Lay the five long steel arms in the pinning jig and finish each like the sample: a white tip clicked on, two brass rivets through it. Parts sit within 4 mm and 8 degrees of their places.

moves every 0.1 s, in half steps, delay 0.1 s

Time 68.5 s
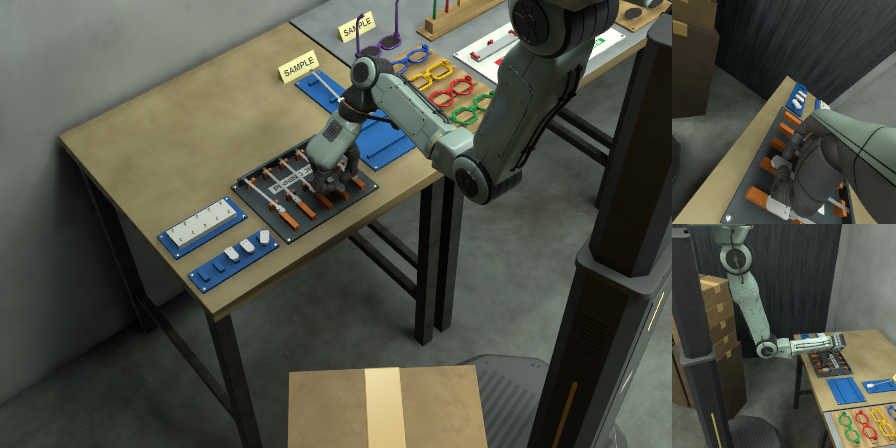C550 R484829556502600502419503441004t523540629i525571631m508554576r487552567e554771507

hold
hold
R498504506500502500500
R496504510
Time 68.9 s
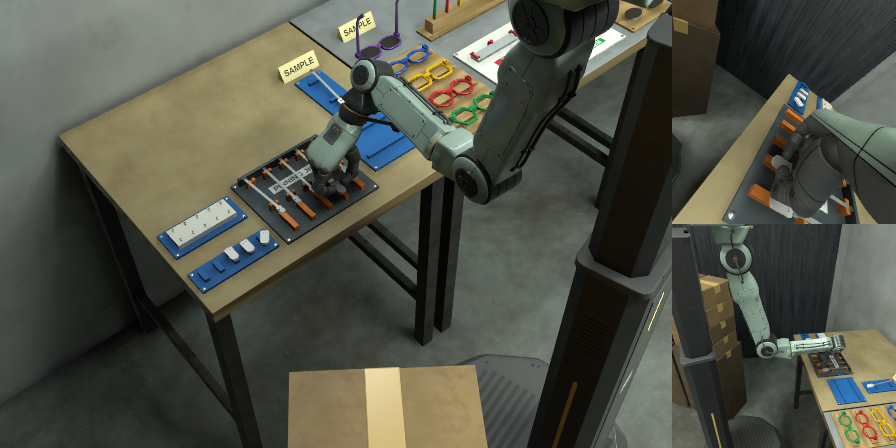C550 R484831556503600502419503441004t523540628i525571631m508554576r487552567e554771507

R494502512
R492502514
R492502514
R492502510t500505498i500495498
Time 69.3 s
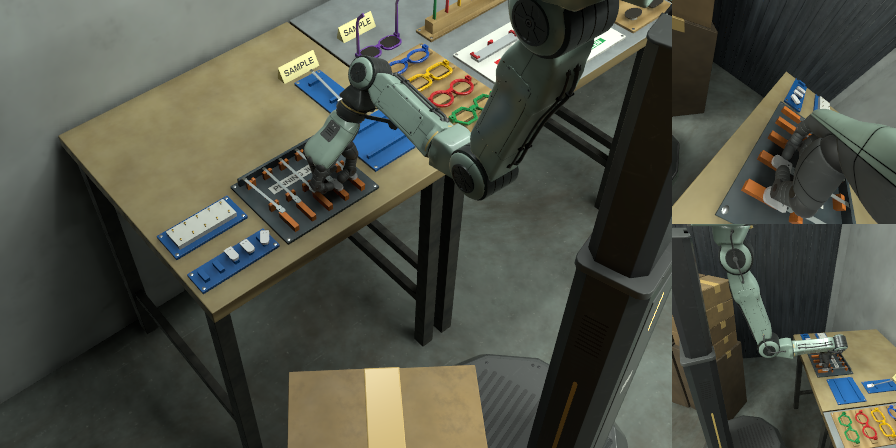C550 R483831558503600502419503442004t523540628i525571631m508554576r487552567e552771509

R494502506t500502499i500498499
Rt500499500i500501500
hold
Rt500499500i500502500
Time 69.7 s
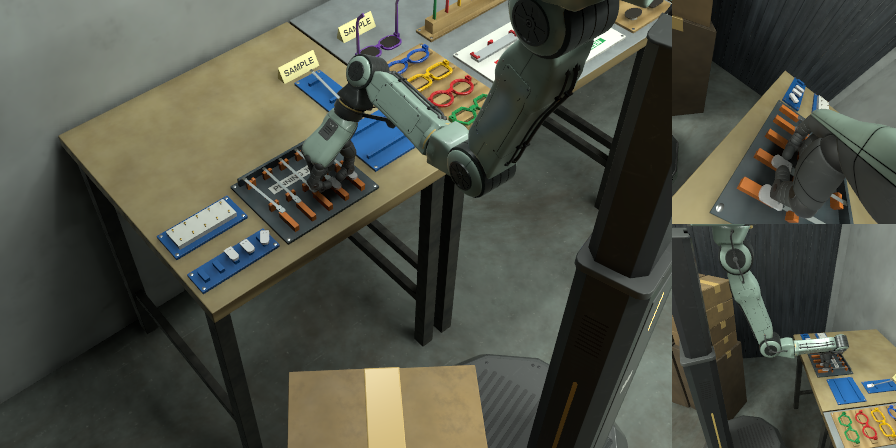C550 R481831559503600502419503442005t523539628i524572631m508554576r487552567e551770511

Rt500498500
hold
Ri500502500m500500501r500499501
Rt500501500m500499506r500498506
Rm500498509
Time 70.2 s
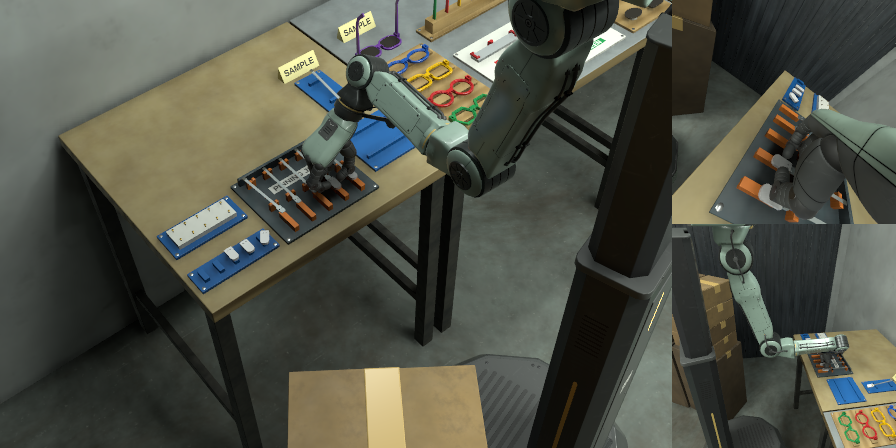C550 R481831560503600502419503442008t523537628i524574631m508554577r487551568e551770511

Rm500498509r500499507
R500498500t499500500i499500500m500500506r500499506
R500488500
R498478498m500501502r500499503
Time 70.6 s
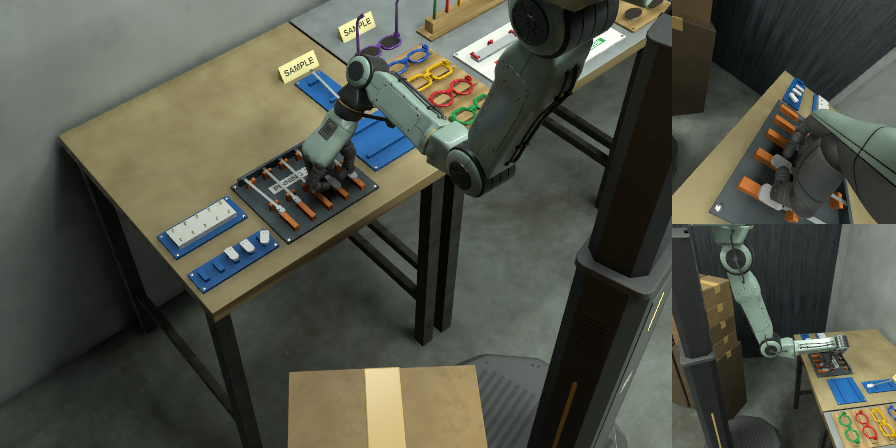C550 R481831560503600502419503442006t522538628i524575631m508552587r487549577e551770511

R484474485m500500502
R469476471r500500501
R449486456r500500501
R436496444
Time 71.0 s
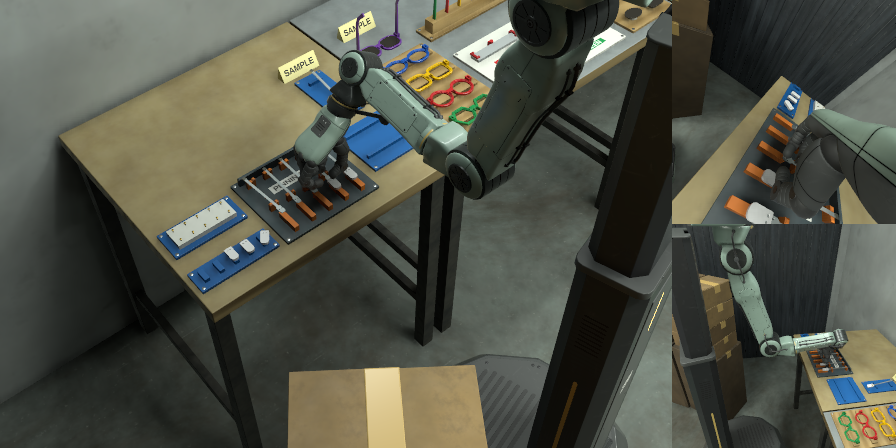C550 R478826556503600502419503442006t522538628i524575631m508552589r487548579e551770509

R430500436
R428500436m500501501
R428500436
R426498434
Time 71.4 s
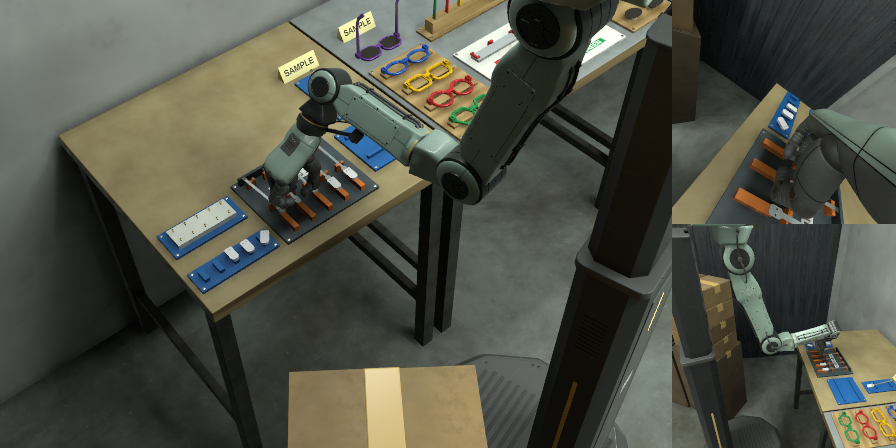C550 R461825541503600502419504442007t522538628i524575631m508552589r487548580e547770506

R426500434
R428500436
R428500436
R428498436
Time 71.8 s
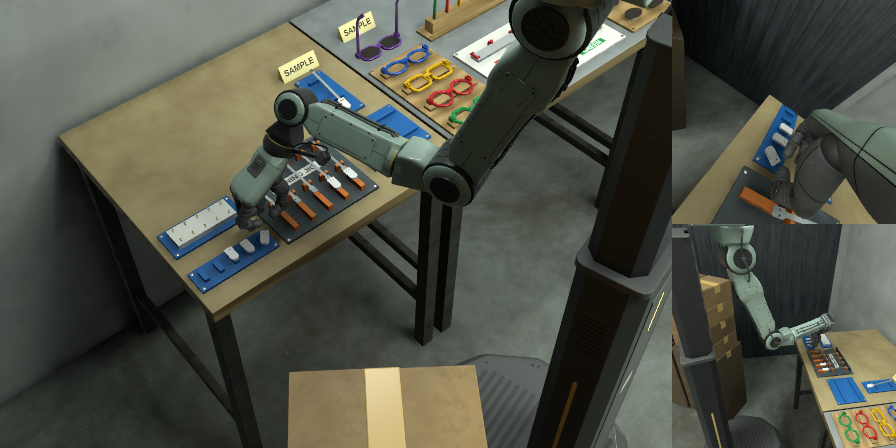C550 R447825529504600502419504442007t522538628i524575631m508553590r487548580e540769504

R432500440
R438502446
R455504460
R475508477
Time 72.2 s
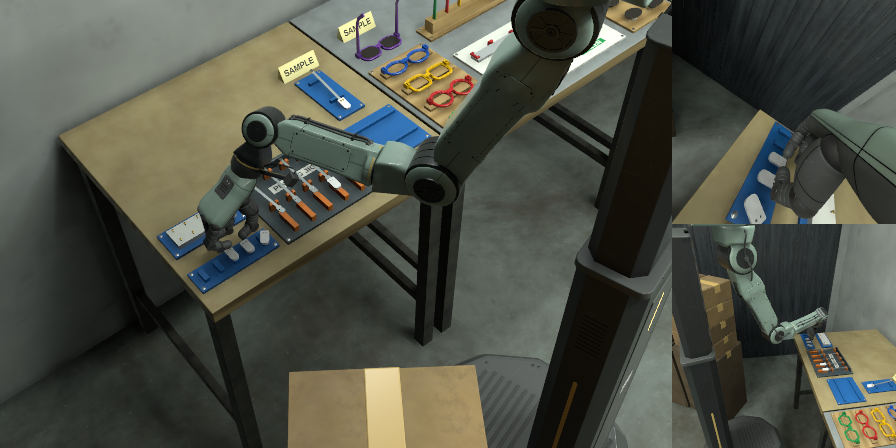C550 R431826514503600502419504442007t522538628i524575631m508553590r487548580e531766503

R490506492
hold
hold
hold
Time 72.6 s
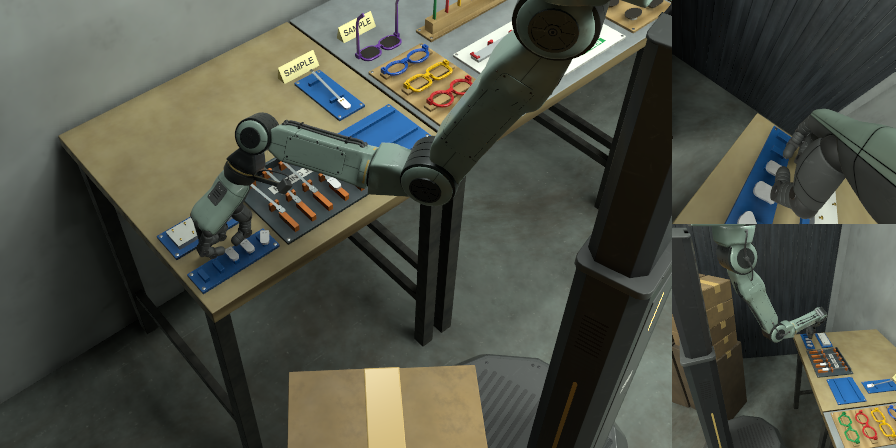C550 R429827512503600502419503442007t522538628i524575631m508553590r487548580e529766502

R500512500
R500524500
R500524500500498500500
R500520500
